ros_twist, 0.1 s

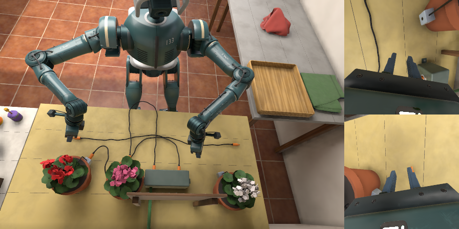R 454 -415 81, 21 -39 -89, -98 -10 -18, 30. L 577 189 85, 29 24 -93, 90 -40 18, 30. Base. Camera 808 -75 966, -44 15 -88, 10 99 12

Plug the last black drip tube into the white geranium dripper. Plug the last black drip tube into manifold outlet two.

right_twist: {linear: {x: 0.000, y: 0.000, z: 0.000}, angular: {x: 0.00, y: 0.00, z: 0.00}}
right_gripper: {position: 0.030}
left_twist: {linear: {x: 0.000, y: 0.000, z: 0.000}, angular: {x: 0.00, y: 0.00, z: 0.00}}
left_gripper: {position: 0.030}
cmd_vel: {linear: {x: 0.048, y: 0.129}, angular: {z: 0.20}}
